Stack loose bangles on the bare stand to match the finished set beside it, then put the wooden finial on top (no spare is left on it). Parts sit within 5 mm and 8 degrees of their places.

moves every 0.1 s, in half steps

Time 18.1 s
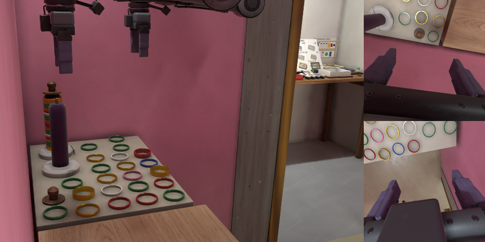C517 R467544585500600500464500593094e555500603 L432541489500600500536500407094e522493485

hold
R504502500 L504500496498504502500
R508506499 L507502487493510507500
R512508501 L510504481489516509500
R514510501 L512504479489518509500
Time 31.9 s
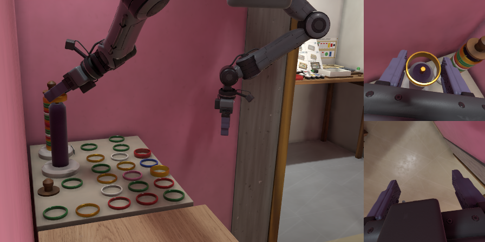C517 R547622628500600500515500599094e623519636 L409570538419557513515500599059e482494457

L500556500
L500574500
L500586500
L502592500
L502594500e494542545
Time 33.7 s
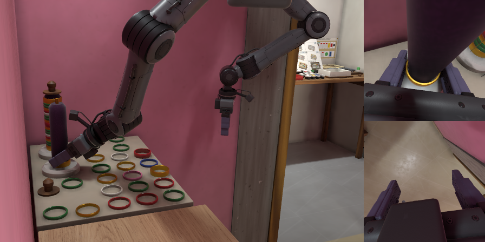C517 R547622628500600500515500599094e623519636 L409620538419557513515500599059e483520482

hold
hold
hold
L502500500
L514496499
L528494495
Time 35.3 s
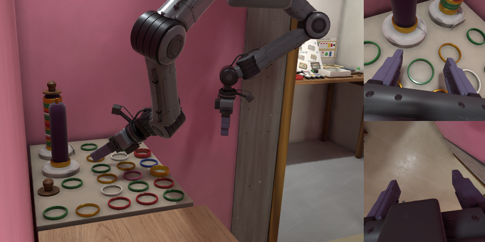C517 R547622628500600500515500599094e623519636 L441615542422558526532500595072e489520471

hold
hold
L496510502
L490522503
L490534503
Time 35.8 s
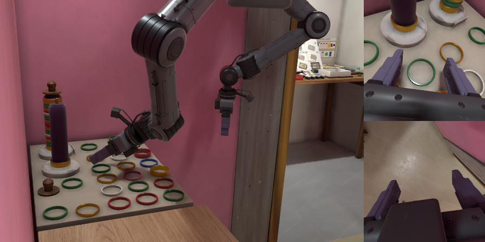C517 R547622628500600500515500599094e623519636 L440617542422557526532501595072e489521473

L492542505
L496538502
L498524500
L500510498
hold
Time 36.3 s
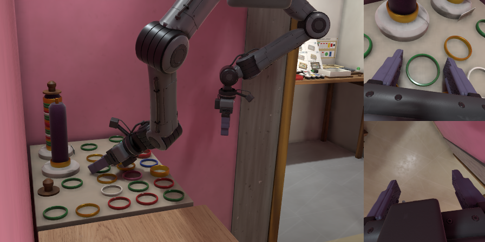C517 R547622628500600500515500599094e623519636 L439625543422557526532500595072e491525477

hold
L500500500500500500482
hold
hold
hold
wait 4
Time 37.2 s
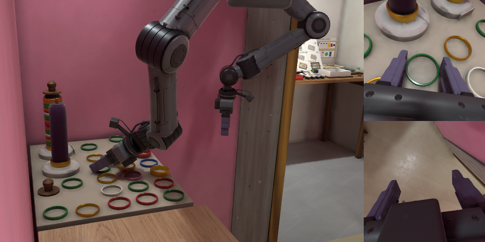C517 R547622628500600500515500599094e623519636 L439625543422557526532500595058e491525477

L500492500
L500478500
L500456500
L498428500500498500500
L492408499500496500500e482450460
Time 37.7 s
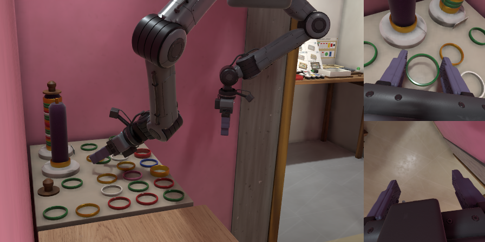C517 R547622628500600500515500599094e623519636 L439615543422557525531500595058e489520472

L488402497502494500500e482448460
L486400497500492500500
L484402498500492500500
L476402496500492500500
L469402495500492502500
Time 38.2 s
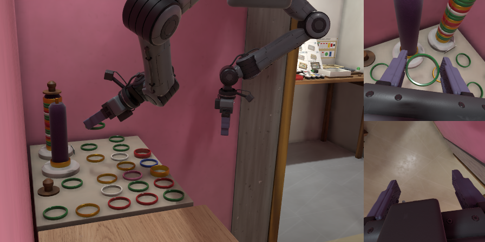C517 R547622628500600500515500599094e623519636 L435587542421558520525500597058e486506461

L465406495500492502500
L459410494500492500500e495448470
L447416491500494500500
L437428490500494500500
L435456488500494500500
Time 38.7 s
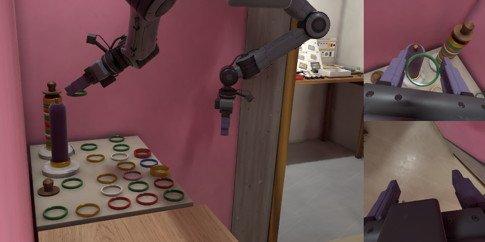C517 R547622628500600500515500599094e623519636 L421563540419557514518500598058e485494453

L437492488500494498500
L449516491
L467524495
L484522498
L494510499
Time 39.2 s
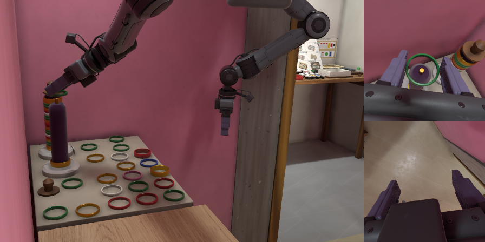C517 R547622628500600500515500599094e623519636 L409565538419558512515500599058e484495455

hold
hold
L500500500
L500504500
L500518500
